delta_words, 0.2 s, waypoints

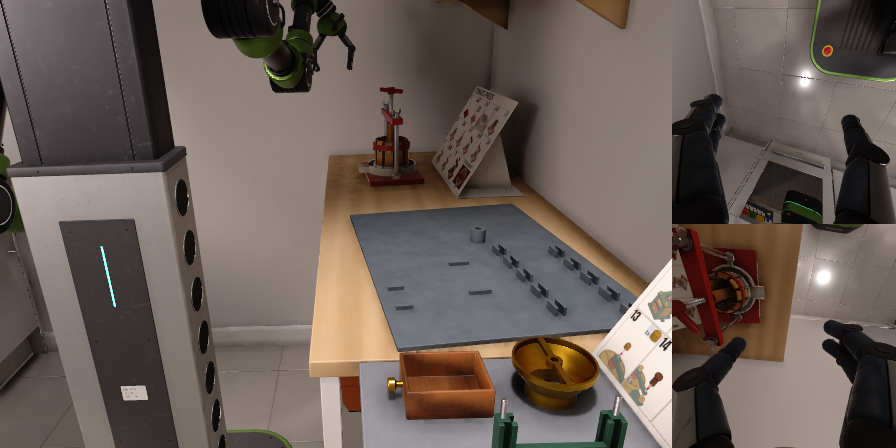R -13 99 1630, 0 100 0, -98 0 -20, 86, tips 0 -52 146, 12 51 146, -12 51 147. L -613 543 1127, 0 95 30, -1 30 -95, 126, tips 0 75 145, 12 -74 147, -12 -74 147. Base. Camera 1339, -1 36 93, 100 4 0

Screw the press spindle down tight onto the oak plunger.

done
